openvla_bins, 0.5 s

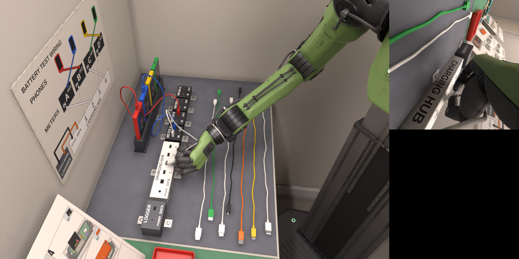R -65 97 974, -91 18 38, -10 79 -61, 4, tips 18 32 107, 18 58 108, 6 44 63, -10 43 56. Base. Camera 824, 0 -69 -73

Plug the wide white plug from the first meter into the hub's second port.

126 127 129 128 127 129 0 128 128 128 128 128 128 128 128 128 128 128 128 128 128 128
